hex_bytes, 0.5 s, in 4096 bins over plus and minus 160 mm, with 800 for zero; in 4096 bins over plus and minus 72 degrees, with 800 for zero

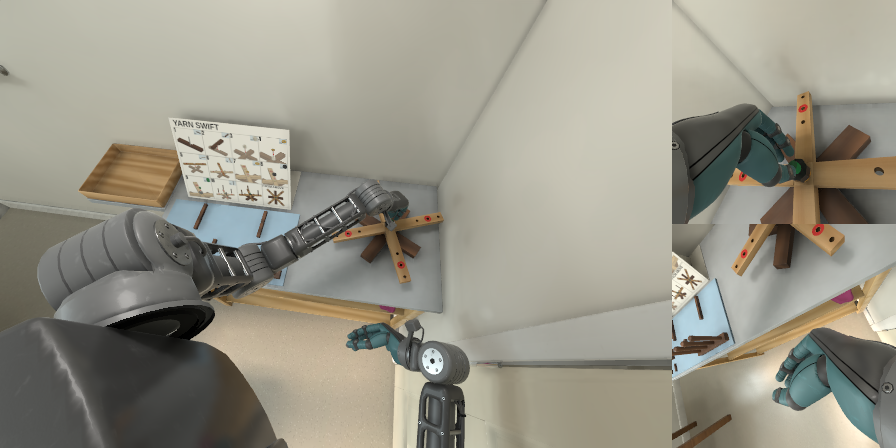R 41 706 49, -94 33 -12, 22 80 55, 10, tips 15 34 125, 21 59 125, 4 59 125, -12 60 122. L 185 752 425, 0 100 1, -80 0 -60, 12, tips 15 -34 125, 24 -60 126, 6 -61 125, -10 -40 66. Base. Head 61 62. Camera 878, 0 88 47, 100 0 0

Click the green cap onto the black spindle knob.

800800800800800800E53800800800800800800800800800800800800800800800800800800FFF8027A98028028657F780085C803800800800800800800800800
